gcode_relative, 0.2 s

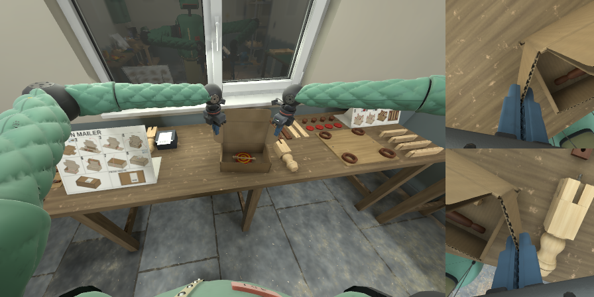R 763 -284 193, 7 6 -100, 64 -77 0, 2. L 775 33 193, 7 -6 -100, -68 -73 0, 2. Base. Head 0 43. Camera 148 -2 668, 73 0 -69, 0 -100 0

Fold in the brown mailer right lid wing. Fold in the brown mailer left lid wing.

T1 G91 G1 X-3.9 Y6.4 Z0.2 A-0.1 B0.4 C-8.2 S0.0
T2 G91 G1 X-5.4 Y-5.7 Z0.2 A-0.5 B-0.1 C8.0 S0.4
